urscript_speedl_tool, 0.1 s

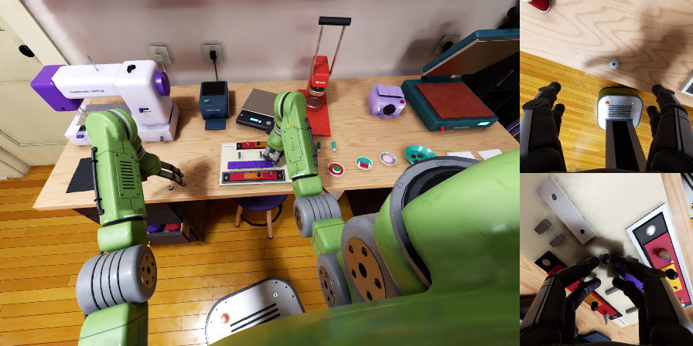R 55 655 510, -12 99 7, -51 0 -86, 17, tips 18 -17 146, 18 16 147, -18 16 147, -18 -17 146. L -323 594 340, 0 100 0, 93 0 37, 126, tips 18 74 147, 18 -74 147, -18 -74 147, -18 74 147. Camera 689, 0 84 55, 100 0 0

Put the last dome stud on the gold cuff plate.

speedl(in_tool([0.000, 0.000, 0.000, 0.00, 0.00, 0.00]), a=5) # right
rq_move(255) # right
set_thumb([0.000, 0.000, 0.000]) # right
set_index([0.000, 0.000, 0.000]) # right
set_middle([0.000, 0.000, 0.000]) # right
set_ring([0.000, 0.000, 0.000]) # right
speedl(in_tool([0.000, 0.000, 0.000, 0.00, 0.00, 0.00]), a=5) # left
rq_move(0) # left
set_thumb([0.000, 0.000, 0.000]) # left
set_index([0.000, 0.000, 0.000]) # left
set_middle([0.000, 0.000, 0.000]) # left
set_ring([0.000, 0.000, 0.000]) # left
